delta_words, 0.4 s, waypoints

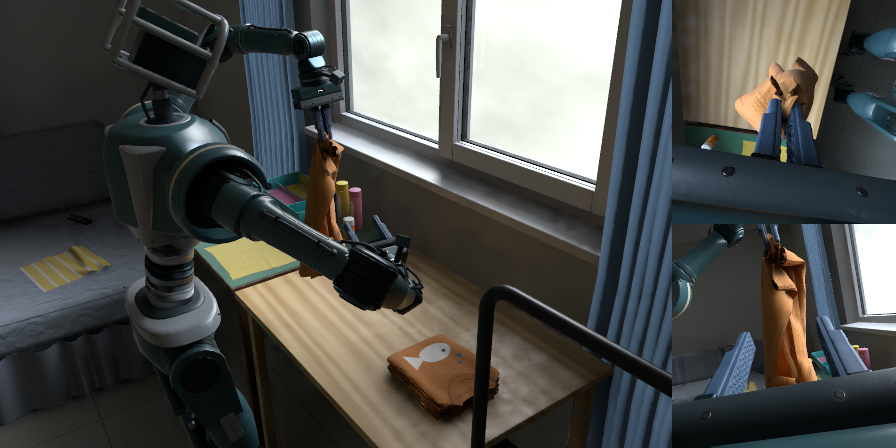R 29 580 1224, -37 -39 84, 92 0 40, 60. L -47 414 1385, 13 99 -11, -89 7 -46, 7. Base. Camera 1674, -2 42 91, 100 5 0

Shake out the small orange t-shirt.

R left 1 up 13 near 1 tipnear 3 tipright 1 L down 20 away 1 tipaway 1 tipleft 1 close 1 B500500500
